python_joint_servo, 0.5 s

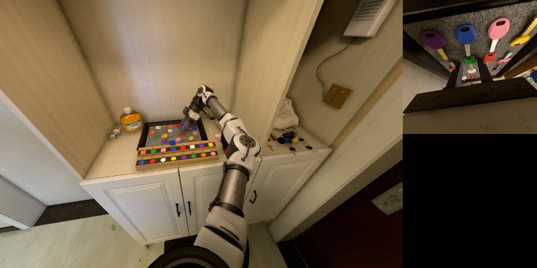R joints 42 91 -78 54 -61 93 103, 879 -44 25, -3 58 -81, -100 -6 0, 34. Torso joints 686. Base. Head -12 38. Camera 254 -18 457, 77 -17 -61, -21 -98 0
arm.servo_j([0.727, 1.590, -1.362, 0.945, -1.068, 1.627, 1.800])
arm.gripper.move(0.034)
torso.move(0.686)
base.move(0.000, 0.000, 0.000)
head.move(-0.212, 0.662)

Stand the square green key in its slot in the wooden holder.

arm.servo_j([0.730, 1.585, -1.360, 0.946, -1.065, 1.624, 1.796])
arm.gripper.move(0.000)
head.move(-0.213, 0.662)
